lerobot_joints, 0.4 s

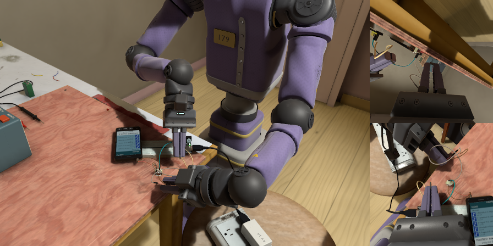R joints 45 23 -65 115 -156 74 25, 370 46 46, 49 42 -77, 73 -68 9, 2. L joints 40 14 -6 59 -103 86 120, 446 79 25, 12 -88 -47, 87 32 -38, 7. Torso joints 280. Camera 769 357 477, -66 -49 -57, -62 79 3
{"right_j1.pos": 45.3, "right_j2.pos": 22.6, "right_j3.pos": -64.6, "right_j4.pos": 115.3, "right_j5.pos": -156.4, "right_j6.pos": 73.7, "right_j7.pos": 25.5, "right_grip.pos": 2, "left_j1.pos": 40.4, "left_j2.pos": 14.4, "left_j3.pos": -6.2, "left_j4.pos": 59.3, "left_j5.pos": -102.6, "left_j6.pos": 86.0, "left_j7.pos": 119.6, "left_grip.pos": 10, "t1.pos": 280.1}

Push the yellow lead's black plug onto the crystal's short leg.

{"right_j1.pos": 43.8, "right_j2.pos": 19.5, "right_j3.pos": -60.0, "right_j4.pos": 113.3, "right_j5.pos": -152.7, "right_j6.pos": 79.1, "right_j7.pos": 34.3, "right_grip.pos": 0, "left_j1.pos": 32.0, "left_j2.pos": 11.9, "left_j3.pos": 0.6, "left_j4.pos": 68.2, "left_j5.pos": -101.7, "left_j6.pos": 82.7, "left_j7.pos": 133.6, "left_grip.pos": 12, "t1.pos": 280.0}
